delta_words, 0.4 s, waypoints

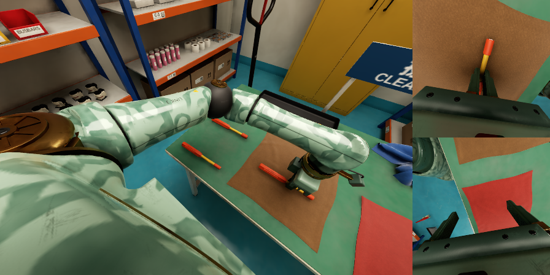R 406 315 -56, 0 100 0, 63 0 77, 110. L 278 452 152, 0 100 0, -63 0 -78, 9. Base. Head 40 53. Camera 1267, 0 80 61, 100 0 0

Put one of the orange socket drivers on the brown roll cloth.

R right 0 L near 1 open 19 B500500500
